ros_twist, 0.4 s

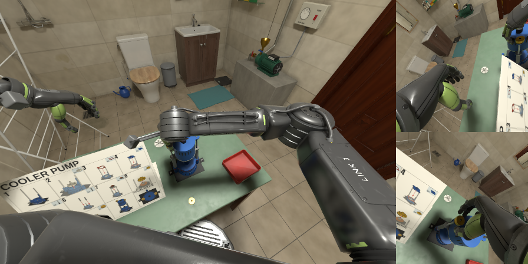R 364 181 242, 0 0 -100, 81 58 0, 34, tips 15 22 125, 24 71 125, 6 71 125, -10 40 66, -22 39 60. L 334 448 338, -1 -1 -100, -97 25 0, 60, tips 15 -9 125, 21 -85 126, 4 -84 125, -12 -85 122, -27 -87 109. Base. Head 11 50. Camera 97 19 663, 63 12 -77, 19 -98 0

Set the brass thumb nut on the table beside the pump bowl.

right_twist: {linear: {x: -0.001, y: 0.001, z: -0.001}, angular: {x: -0.01, y: 0.01, z: -0.52}}
right_gripper: {position: 0.020}
right_thumb: {thumb_x: 0.000, thumb_y: 0.021, thumb_z: 0.001}
right_index: {index_x: 0.000, index_y: -0.017, index_z: 0.000}
right_middle: {middle_x: 0.000, middle_y: -0.019, middle_z: 0.000}
right_ring: {ring_x: 0.000, ring_y: 0.000, ring_z: 0.000}
right_little: {little_x: 0.000, little_y: 0.000, little_z: 0.000}
left_twist: {linear: {x: 0.000, y: 0.001, z: 0.000}, angular: {x: 0.00, y: 0.00, z: 0.00}}
left_gripper: {position: 0.060}
left_thumb: {thumb_x: 0.000, thumb_y: 0.000, thumb_z: 0.000}
left_index: {index_x: 0.000, index_y: 0.000, index_z: 0.000}
left_middle: {middle_x: 0.000, middle_y: 0.000, middle_z: 0.000}
left_ring: {ring_x: 0.000, ring_y: 0.000, ring_z: 0.000}
left_little: {little_x: 0.000, little_y: 0.000, little_z: 0.000}
cmd_vel: {linear: {x: 0.000, y: 0.000}, angular: {z: 0.000}}
head: {pan: 0.00, tilt: 0.00}
